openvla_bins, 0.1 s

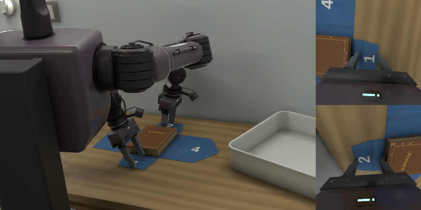R 37 71 1834, -11 89 44, -41 36 -84, 64. L -71 173 1600, 41 87 26, -40 43 -81, 56. Base. Camera 802, -9 -92 -39

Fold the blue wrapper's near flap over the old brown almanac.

128 128 128 128 128 128 150 128 130 128 128 128 128 131 128 128 128
